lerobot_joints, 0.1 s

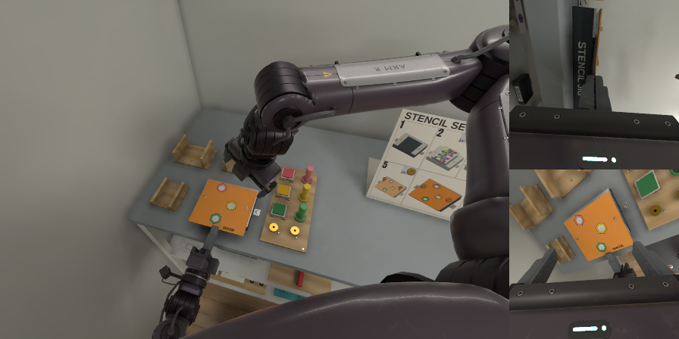R joints 101 44 -100 123 -73 -13 50, 454 -105 1092, 33 13 -93, -82 -45 -35, 110. L joints -14 22 -44 88 15 26 102, 428 3 895, 83 -56 1, -1 0 100, 1. Torso joints 850. Base. Head -18 52. Camera 126 -24 1553, 58 -19 -79, -31 -95 0
{"right_j1.pos": 101.2, "right_j2.pos": 43.7, "right_j3.pos": -100.1, "right_j4.pos": 123.4, "right_j5.pos": -72.5, "right_j6.pos": -12.5, "right_j7.pos": 50.1, "right_grip.pos": 100, "left_j1.pos": -13.5, "left_j2.pos": 21.6, "left_j3.pos": -43.9, "left_j4.pos": 87.8, "left_j5.pos": 15.5, "left_j6.pos": 25.7, "left_j7.pos": 101.9, "left_grip.pos": 1, "t1.pos": 849.5, "forward.pos": 0.0, "left.pos": 0.0, "turn_left.pos": 0.0, "pan.pos": -18.0, "tilt.pos": 52.1}

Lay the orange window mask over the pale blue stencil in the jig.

{"right_j1.pos": 101.2, "right_j2.pos": 43.7, "right_j3.pos": -100.1, "right_j4.pos": 123.4, "right_j5.pos": -72.5, "right_j6.pos": -12.5, "right_j7.pos": 50.1, "right_grip.pos": 100, "left_j1.pos": -13.6, "left_j2.pos": 21.6, "left_j3.pos": -43.9, "left_j4.pos": 87.8, "left_j5.pos": 15.4, "left_j6.pos": 25.6, "left_j7.pos": 102.1, "left_grip.pos": 17, "t1.pos": 849.5, "forward.pos": 0.0, "left.pos": 0.0, "turn_left.pos": 0.0, "pan.pos": -18.0, "tilt.pos": 52.1}
